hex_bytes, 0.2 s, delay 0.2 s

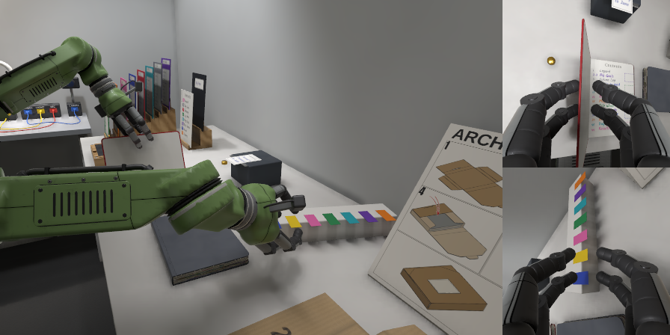R 71 298 513, 54 52 66, 11 74 -66, 26, tips 18 -21 146, 18 21 146, -18 21 146, -18 -21 147. L -294 242 846, 53 85 2, 47 -27 -84, 15, tips 18 15 147, 18 -15 146, -18 -15 146, -18 15 146. Base. Camera 379, 1 35 94, 100 -2 0

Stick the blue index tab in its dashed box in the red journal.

77F7FB876806810825CBB800800800800800800800800800800800800800800800800800800E32800800800800800800800800800800800800800800800
